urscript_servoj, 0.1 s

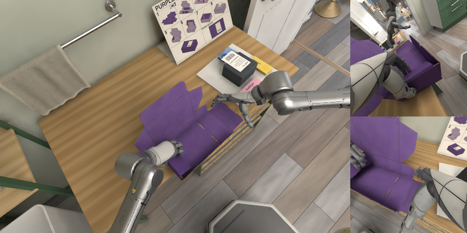R joints 23 59 -40 123 55 -56 60, 543 -208 864, -23 46 -86, 97 15 -18, 104, tips 6 -39 116, 25 142 112, 6 143 112, -11 143 108. L joints 44 46 -52 109 81 -60 -29, 570 87 853, 1 -6 -100, -5 100 -6, 49, tips 13 -20 134, 25 -84 135, 7 -86 135, -11 -81 131. Torso joints 734. Base. Camera 365 144 1627, 40 -21 -89, -62 -78 -9
servoj([0.4075, 1.0383, -0.6952, 2.1505, 0.9607, -0.9820, 1.0464]) # right
rq_move(0) # right
set_thumb([0.006, -0.039, 0.116]) # right
set_index([0.025, 0.142, 0.112]) # right
set_middle([0.006, 0.143, 0.112]) # right
set_ring([-0.011, 0.143, 0.108]) # right
servoj([0.7680, 0.7961, -0.9003, 1.9090, 1.4115, -1.0387, -0.5041]) # left
rq_move(134) # left
set_thumb([0.013, -0.020, 0.134]) # left
set_index([0.025, -0.084, 0.135]) # left
set_middle([0.007, -0.086, 0.135]) # left
set_ring([-0.011, -0.081, 0.131]) # left
set_torso([0.734])
set_base([0.000, 0.000, 0.0000])

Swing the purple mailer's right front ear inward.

servoj([0.4175, 1.0295, -0.6794, 2.0149, 1.0785, -0.8473, 0.8688]) # right
set_thumb([0.006, -0.039, 0.115]) # right
set_index([0.025, 0.142, 0.111]) # right
servoj([0.7690, 0.7917, -0.9095, 1.8994, 1.4058, -1.0447, -0.5040]) # left
rq_move(173) # left
set_thumb([0.014, -0.026, 0.133]) # left
set_index([0.024, -0.079, 0.135]) # left
set_middle([0.007, -0.084, 0.135]) # left
set_ring([-0.011, -0.080, 0.131]) # left
set_base([0.000, 0.000, -0.0001])
